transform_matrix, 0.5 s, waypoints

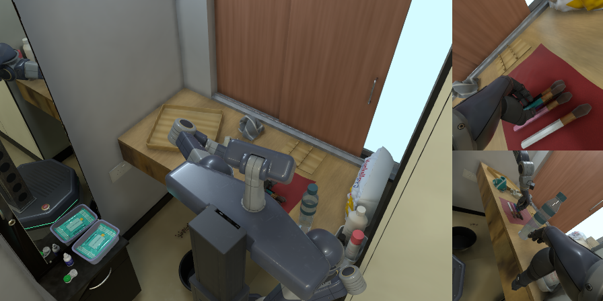R 248 -151 902, 18 25 -95, 54 78 31, 96, tips 15 -12 123, 21 106 124, 4 106 125, -13 107 122, -28 104 102. L 420 233 830, -6 -2 -100, -100 -1 6, 13, tips 16 -31 124, 21 -60 125, 3 -59 125, -12 -56 122, -27 -56 109. Base. Camera -515 -427 2235, 50 49 -72, 69 -73 -1
right matrix: -0.820 0.545 0.176 0.248 0.573 0.780 0.253 -0.151 0.000 0.308 -0.951 0.902; gripper: 0.096; thumb: 0.015 -0.012 0.123; index: 0.021 0.106 0.124; middle: 0.004 0.106 0.125; ring: -0.013 0.107 0.122; little: -0.028 0.104 0.102
left matrix: 0.010 -0.998 -0.065 0.420 -1.000 -0.009 -0.025 0.233 0.024 0.065 -0.998 0.830; gripper: 0.013; thumb: 0.016 -0.031 0.124; index: 0.021 -0.060 0.125; middle: 0.003 -0.059 0.125; ring: -0.012 -0.056 0.122; little: -0.027 -0.056 0.109
base: 0.000 0.000 0.000

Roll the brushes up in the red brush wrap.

right matrix: -0.820 0.545 0.177 0.248 0.573 0.779 0.254 -0.151 0.001 0.309 -0.951 0.902
left gripper: 0.020; thumb: 0.015 -0.029 0.124; index: 0.021 -0.064 0.125; middle: 0.003 -0.064 0.125; ring: -0.012 -0.065 0.122; little: -0.027 -0.067 0.109
